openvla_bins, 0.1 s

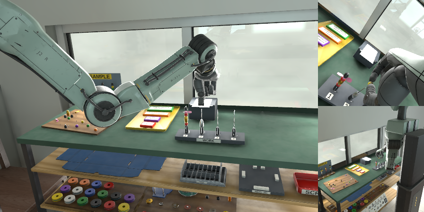R 164 -7 999, 8 92 38, 27 -38 88, 0, tips 22 42 129, 24 68 131, 8 53 80, -14 50 71. Base. Camera 466, -6 -94 -32

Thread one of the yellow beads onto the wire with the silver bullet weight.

128 131 129 128 128 128 0 128 128 128 128 128 128 128 128 128 128 128 128 128 128 128
